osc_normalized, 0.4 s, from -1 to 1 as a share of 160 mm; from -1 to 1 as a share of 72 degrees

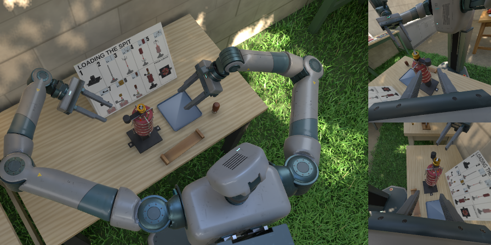R 490 16 1041, -2 59 -81, 100 5 1, 66. L 514 317 1022, -43 -75 -51, -84 53 -7, 50. Base. Camera -117 276 2338, 36 -16 -92, -27 -96 6

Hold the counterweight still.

[0.090, -0.402, -0.345, -0.140, -0.031, 0.168, -0.03, -0.137, -0.250, 0.000, -0.003, -0.015, -0.028, 0.21, 0.000, 0.000, 0.000]
